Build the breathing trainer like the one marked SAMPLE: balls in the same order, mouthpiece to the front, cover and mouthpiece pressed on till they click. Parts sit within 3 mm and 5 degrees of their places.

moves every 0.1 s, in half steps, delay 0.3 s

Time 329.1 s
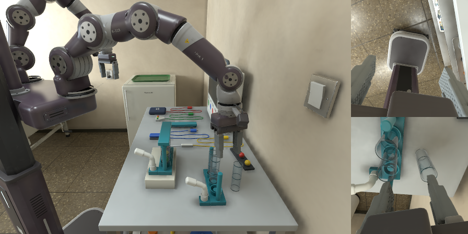C524 R541587374507599490594497534050e479495397 L409560526501600500584500446094e364458495

R501522498
R496504501499498497500
hold
hold
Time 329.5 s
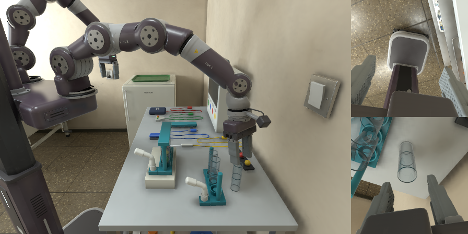C524 R549593373511598483582501557050e483504399 L409560526501600500584500446094e364458495

hold
R496528501500502500500
R493552502
R493550502
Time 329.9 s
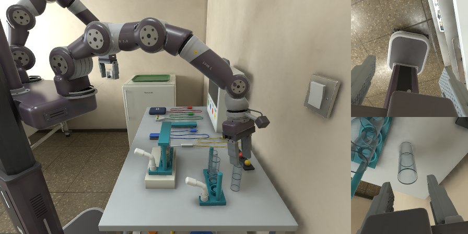C524 R549594373512598483582500558050e483504399 L409560526501600500584500446094e364458495

R496530501
R496514501
hold
hold
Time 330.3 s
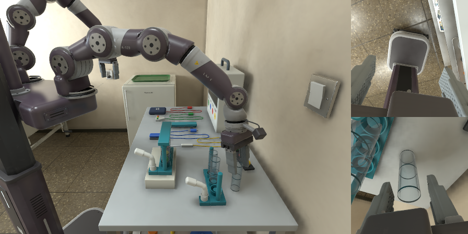C524 R548603373511598483582500557050e485510399 L409560526500600500584500446094e364458495

R496496499500500500476
R496498499
hold
hold
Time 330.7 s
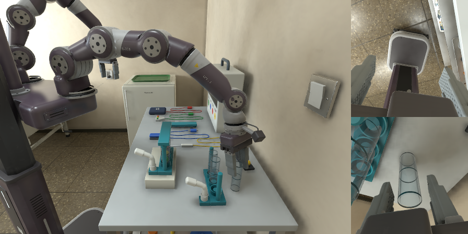C524 R548604373512598483582500557048e485511399 L409560526501600500584500446094e364458495

hold
R498498499500500500496
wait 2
R498474499500504500500
R496448499500508500500
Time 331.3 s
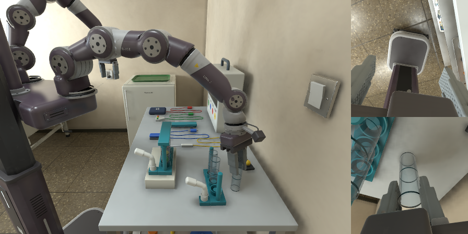C524 R548604373512598483582500557029e485511399 L409560526501600500584500446094e364458495

R489426494502520501500
R481422488502536501500
R468448475502554501500
R458482466499564502500
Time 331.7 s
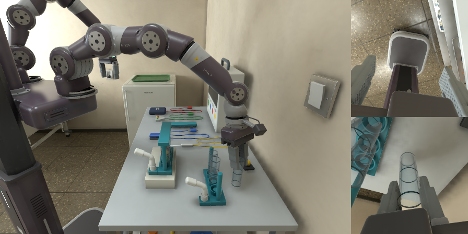C524 R548599373511598482584500554029e484507399 L409560526500600500584500446094e364458495

R462510469497560501500
R472524476498546499500
R483518488498526499500
hold
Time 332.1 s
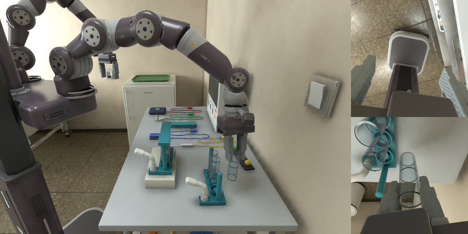C524 R542589368503598480599500515029e482500397 L409560526501600500584500446094e364458495

R496498501
hold
hold
hold
